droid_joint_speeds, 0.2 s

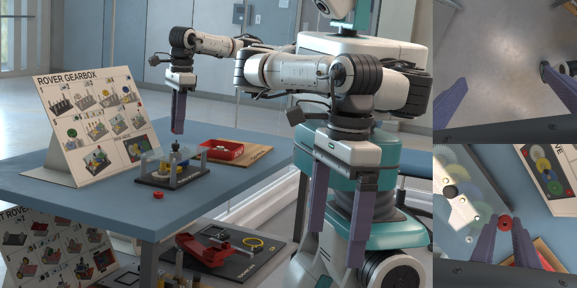R joints 79 79 -71 117 -88 98 -149, 374 -377 967, 0 0 -100, 11 -99 0, 23. L joints 94 -7 82 109 83 96 77, 314 516 994, 0 0 -100, 0 -100 0, 128. Torso joints 367. Base. Camera 756 1340 1351, -27 -93 -23, -96 26 8

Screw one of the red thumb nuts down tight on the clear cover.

[-0.08, 0.04, -0.02, 0.05, -0.07, -0.11, -0.56, 1.00, 0.00, 0.00, 0.00, 0.00, 0.00, 0.00, 0.00, 0.00, 0.000, 0.000, 0.000, 0.00]
